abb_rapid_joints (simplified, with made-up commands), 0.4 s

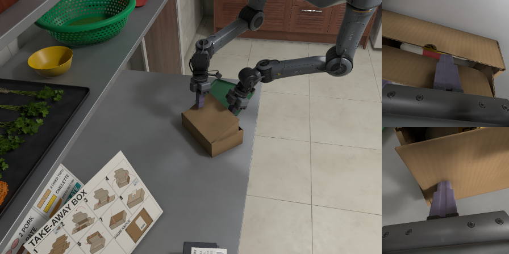R joints 11 3 -15 74 -39 -72 46, 477 -103 129, 11 14 -98, -13 98 12, 0. L joints -6 -3 -40 81 30 -54 19, 383 -3 96, 38 -7 -92, -12 99 -12, 0. Torso joints 739. Base. Camera 995 1079 1155, -27 -69 -67, -91 41 -5
T_ROB_R: MoveAbsJ [11.3,2.8,-14.8,73.8,-39.3,-71.7,46.3], v10, fine, tool0;
T_ROB_R: g_MoveTo 0.0;
T_ROB_L: MoveAbsJ [-6.2,-3.1,-40.5,80.9,29.9,-53.7,19.2], v10, fine, tool0;
T_ROB_L: g_MoveTo 0.0;
Set_torso [739.0];
Set_base [0.0,0.0,0.0];

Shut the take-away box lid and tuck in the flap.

T_ROB_R: MoveAbsJ [11.3,3.8,-16.8,71.7,-37.2,-69.0,45.7], v50, fine, tool0;
T_ROB_R: g_MoveTo 0.1;
T_ROB_L: MoveAbsJ [-9.1,-1.6,-43.3,87.0,33.9,-58.8,17.2], v100, fine, tool0;
T_ROB_L: g_MoveTo 0.4;
Set_base [-0.1,0.0,0.0];
